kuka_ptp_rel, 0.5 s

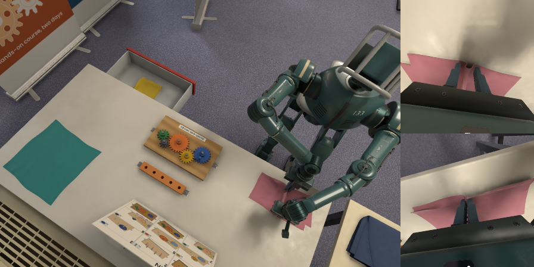R joints 105 15 -109 102 -95 72 -92, 459 -11 816, 27 -2 -96, 1 100 -2, 4. L joints 93 -10 -107 26 -69 89 35, 585 -7 817, -10 -2 -99, 0 -100 2, 31. Torso joints 256. Base. Camera 934 -277 1955, -40 -17 -90, -51 86 6

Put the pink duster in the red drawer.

R: PTP_REL {A1 -0.02, A2 -0.04, A3 0.00, A4 -0.10, A5 0.04, A6 0.01, A7 -0.07}
R: GRIP(5.4)
L: PTP_REL {A1 -0.69, A2 -0.44, A3 -0.01, A4 -1.39, A5 0.00, A6 0.03, A7 -0.90}
L: GRIP(34.2)
